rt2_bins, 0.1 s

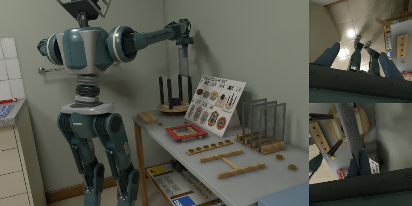R 611 -340 1141, 0 0 -100, 72 -70 0, 3. L 359 266 1165, 0 0 -100, 30 -95 0, 91. Base. Camera -1091 -924 1251, 87 43 -23, 43 -90 -8

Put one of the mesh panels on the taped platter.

0 128 128 123 128 128 128 255 128 128 128 128 128 128 45 128 128 128
